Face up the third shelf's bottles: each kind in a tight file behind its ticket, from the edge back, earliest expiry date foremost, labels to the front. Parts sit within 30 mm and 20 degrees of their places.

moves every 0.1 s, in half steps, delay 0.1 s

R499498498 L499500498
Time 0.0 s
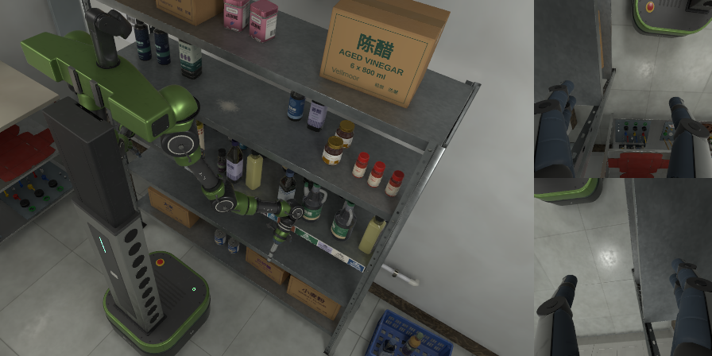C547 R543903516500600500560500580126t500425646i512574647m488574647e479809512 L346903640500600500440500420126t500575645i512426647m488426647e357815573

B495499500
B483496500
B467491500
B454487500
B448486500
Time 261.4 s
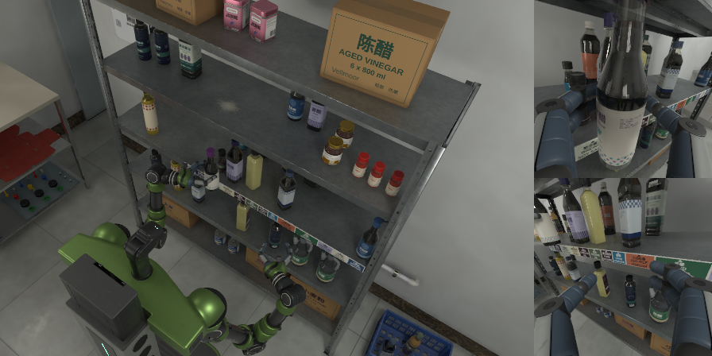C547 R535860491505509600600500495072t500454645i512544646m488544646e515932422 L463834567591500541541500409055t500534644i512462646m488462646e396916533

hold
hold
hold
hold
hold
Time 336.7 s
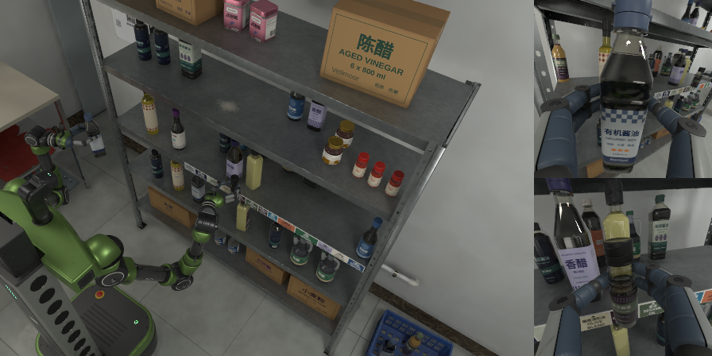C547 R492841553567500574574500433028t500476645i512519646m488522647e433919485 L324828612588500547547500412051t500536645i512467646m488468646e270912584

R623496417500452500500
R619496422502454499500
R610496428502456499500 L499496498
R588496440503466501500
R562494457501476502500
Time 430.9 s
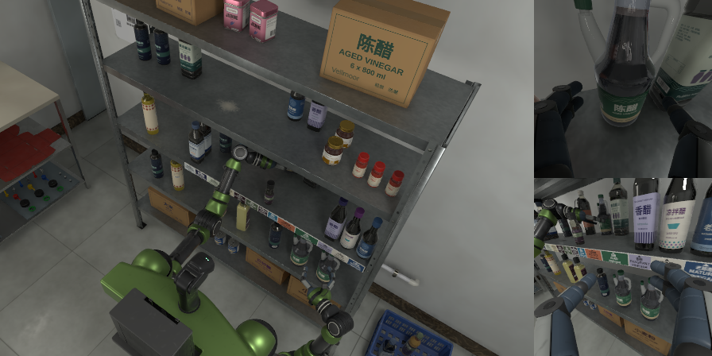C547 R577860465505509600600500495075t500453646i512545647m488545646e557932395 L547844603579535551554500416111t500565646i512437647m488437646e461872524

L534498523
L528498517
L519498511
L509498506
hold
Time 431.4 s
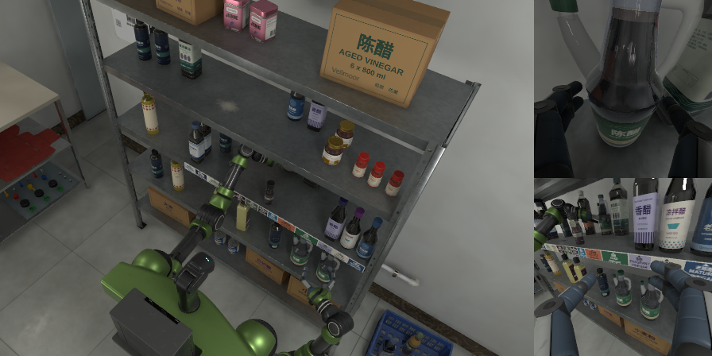C547 R577860465505509600600500495075t500453646i512545647m488545646e557932395 L554844608579535551555500416111t500565646i512437647m488437646e464862524

hold
Lt500496500i500504500m500505500
Lt500495500i500505500
Lm500505500
Lt500496500i500505500m500505500
Lt500495500i500505500m500506500
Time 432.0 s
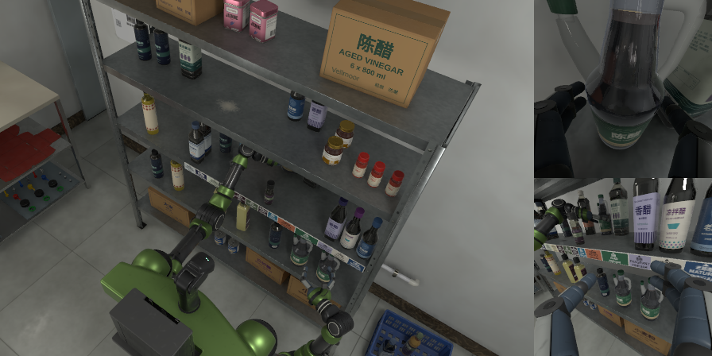C547 R577860465505509600600500495075t500453646i512545647m488545646e557932395 L554844608579535551555500416102t500560646i512441647m488441646e464861524

Li500505500
Lt500495500i500505500m500506500
Lt500495500i500505500m500506500
Lt500495500i500505500m500506500
Lt500495500i500505500m500506500
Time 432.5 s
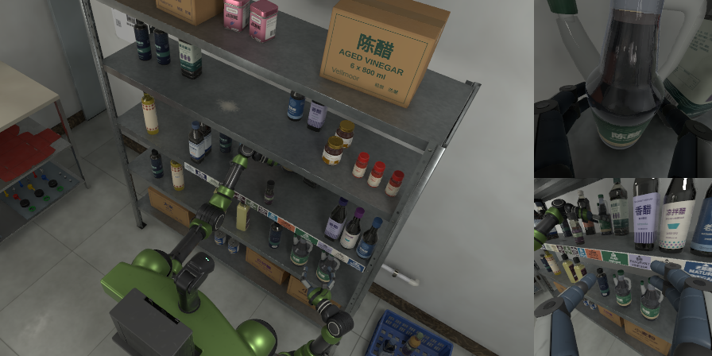C547 R577860465505509600600500495075t500453646i512545647m488545646e557932395 L554844608578535551555500416087t500553646i512448647m488450646e464861524

Lt500495500i500505500m500506500
Lt500501500i500505500m500501500
Lt500499500i500501500m500501500
Lt500484499i500511500m500512500
Lt500468496i500522498m500523498
Lt500459492i500530496m500532496
Lt500461492i500530496
L496494498t500460490i500532494m500534494
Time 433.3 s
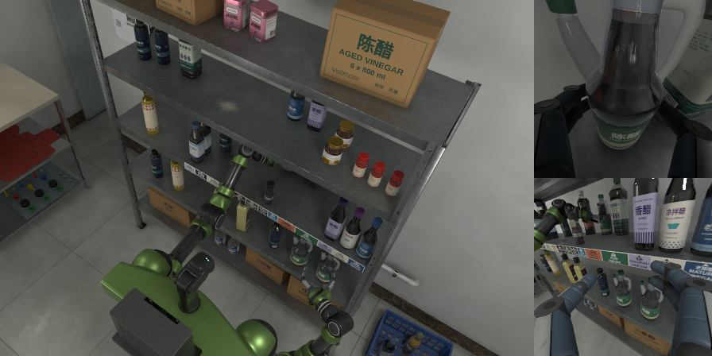C547 R577860465505509600600500495075t500453646i512545647m488545646e557932395 L554844608579535551555500416077t500548645i512454647m488453646e465861524

L497488499
L497478499t500461491
L496470498
L495464496
L496468493
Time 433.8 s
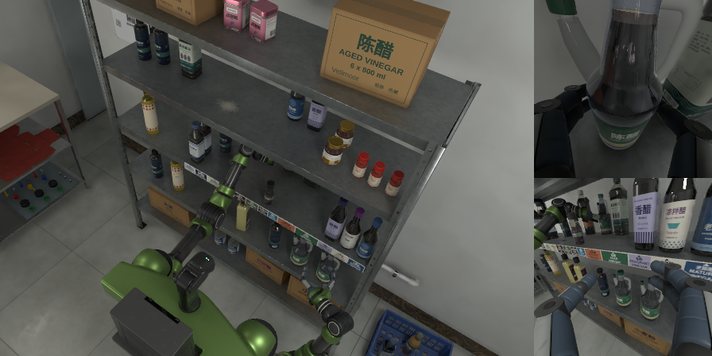C547 R577860465505509599600500495075t500453646i512545647m488545646e557932395 L554843609578535551555500416075t500546645i512455646m488454646e465859525

L496476493
hold
hold
hold
hold
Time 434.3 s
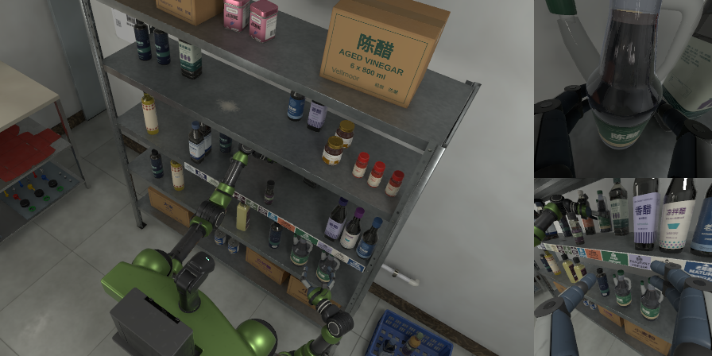C547 R577860465505509600600500495075t500453646i512545647m488545646e557932395 L554839608578535551555500416075t500546645i512455646m488454646e465857525

hold
L497492495
L496490493
hold
hold
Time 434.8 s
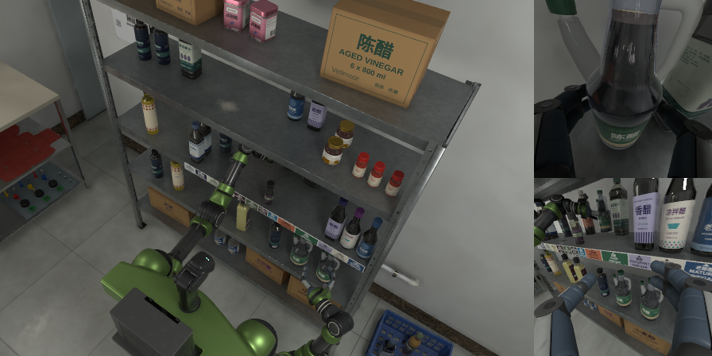C547 R577860465505509600600500495075t500453646i512545647m488545646e557932395 L554839608578535551555500416075t500546645i512455646m488454646e465857525

hold
hold
L489494491
L479494483
L459494472
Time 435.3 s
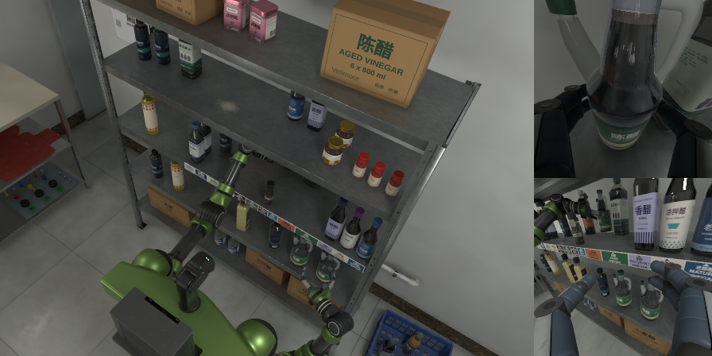C547 R577860465505509600600500495075t500453646i512545647m488545646e557932395 L554839608578535551555500416075t500546645i512455646m488454646e465857525

L445494462
L430494453
L420494445
L407494437
L398494431
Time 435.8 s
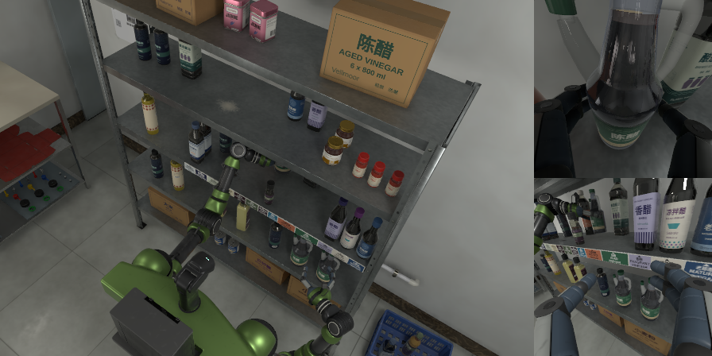C547 R577860465505509600600500495075t500453646i512545647m488545646e557932395 L543839600578535552555500416075t500546645i512455646m488454646e460872524

L389494425501500497500
L385494423
L382496421
L382496421
L382496421
